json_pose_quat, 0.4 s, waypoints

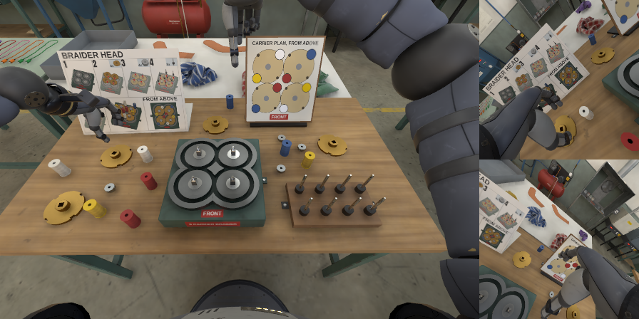R 611 10 369, 0 0 -100, 100 0 0, 96, tips 15 -12 123, 24 105 124, 6 106 125, -10 40 66, -21 39 60. L 548 371 174, -1 0 -100, -100 9 1, 54, tips 15 -12 124, 23 -81 125, 6 -82 125, -10 -40 67, -22 -39 60. Base. Head 0 52. Camera 126 0 570, 62 0 -78, 0 -100 0
{"right": {"position": [0.611, 0.010, 0.369], "rotation": [0.000, -0.707, -0.707, 0.000], "gripper": 0.096, "thumb": [0.015, -0.012, 0.123], "index": [0.024, 0.105, 0.124], "middle": [0.006, 0.106, 0.125], "ring": [-0.010, 0.040, 0.066], "little": [-0.021, 0.039, 0.060]}, "left": {"position": [0.548, 0.371, 0.174], "rotation": [0.001, 0.675, -0.738, -0.003], "gripper": 0.054, "thumb": [0.015, -0.012, 0.124], "index": [0.023, -0.081, 0.125], "middle": [0.006, -0.082, 0.125], "ring": [-0.010, -0.040, 0.067], "little": [-0.022, -0.039, 0.060]}, "base": [0.000, 0.000, 0.000], "head": [0.000, 0.902]}

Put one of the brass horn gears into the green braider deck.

{"right": {"index": [0.023, 0.106, 0.124], "ring": [-0.010, 0.041, 0.066]}, "left": {"position": [0.588, 0.454, 0.041], "rotation": [0.001, 0.657, -0.754, -0.001], "little": [-0.021, -0.039, 0.060]}}
